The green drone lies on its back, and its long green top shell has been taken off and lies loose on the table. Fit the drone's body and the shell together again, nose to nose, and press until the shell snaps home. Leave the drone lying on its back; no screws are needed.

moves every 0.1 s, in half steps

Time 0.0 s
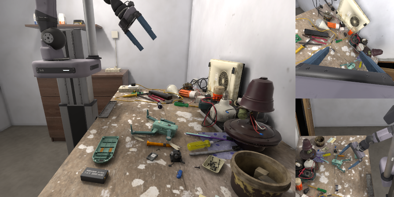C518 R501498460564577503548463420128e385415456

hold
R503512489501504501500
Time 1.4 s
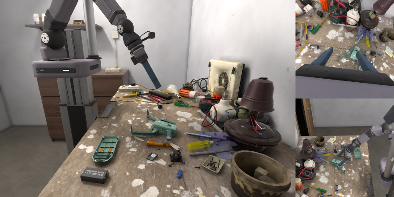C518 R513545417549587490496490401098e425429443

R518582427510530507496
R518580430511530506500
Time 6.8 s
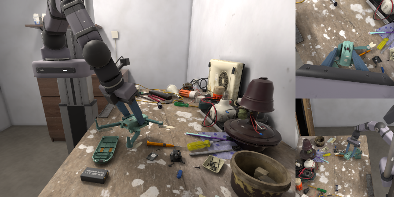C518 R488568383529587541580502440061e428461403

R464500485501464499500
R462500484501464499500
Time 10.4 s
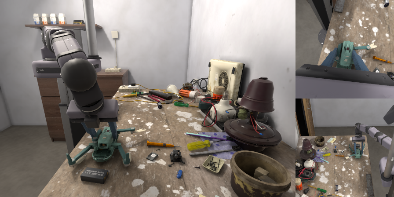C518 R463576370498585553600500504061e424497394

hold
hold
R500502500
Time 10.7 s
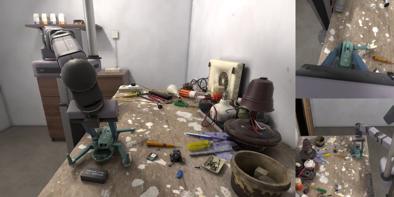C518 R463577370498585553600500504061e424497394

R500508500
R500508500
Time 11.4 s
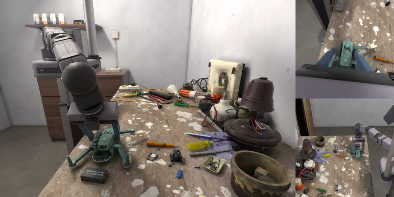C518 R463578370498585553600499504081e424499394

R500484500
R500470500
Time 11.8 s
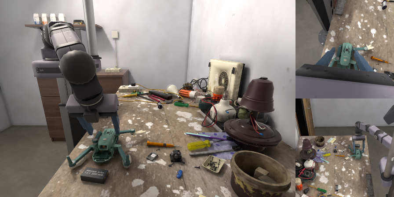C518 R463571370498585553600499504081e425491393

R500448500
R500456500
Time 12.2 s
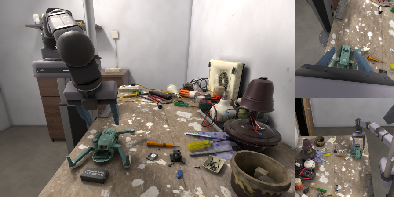C518 R463563370498585553600499504081e424483394

R499500501
hold
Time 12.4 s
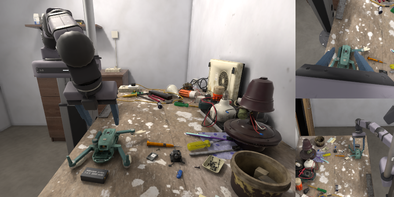C518 R463563370498585553600499504081e424483394

hold
R493484501
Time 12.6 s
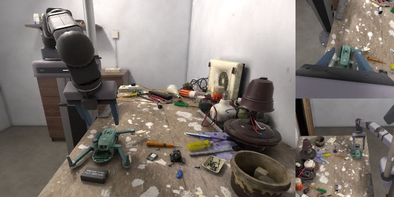C518 R463563370498585553600499504081e424483394

R482468504
R473452507
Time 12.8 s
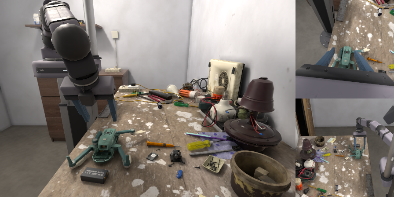C518 R460559370498585553600499504081e423477394

R467446509
R469448508
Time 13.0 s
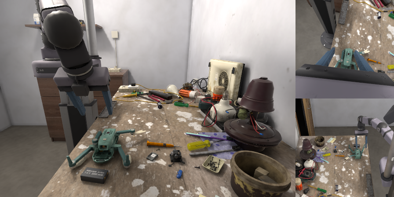C518 R457553371499585553600499504081e421469395

R473456507
R484474504
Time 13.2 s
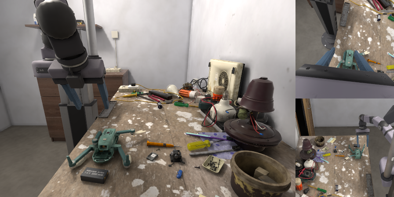C518 R454548372499585553600499504081e420463396

hold
hold
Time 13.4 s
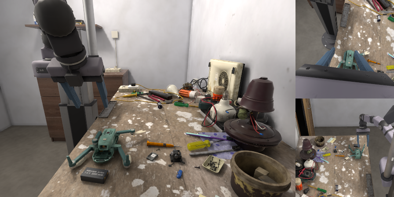C518 R454548372498585553600499504081e419462396

hold
hold
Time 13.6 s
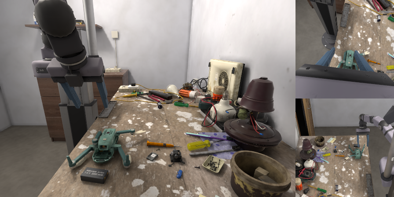C518 R454548372498585553600499504081e419462396

hold
hold
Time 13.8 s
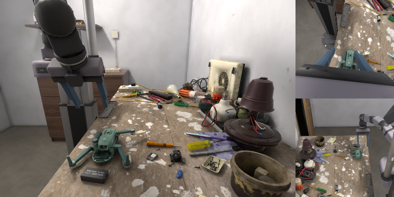C518 R454548372498585553600499504081e419462396

hold
hold
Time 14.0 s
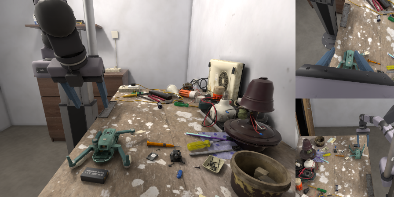C518 R454548372498585553600499504081e419462396

hold
hold
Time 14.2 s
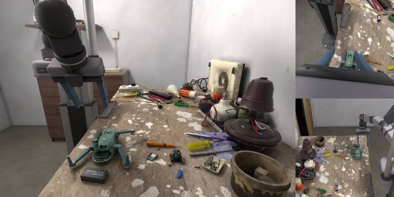C518 R454548372498585553600499504081e419462396

done
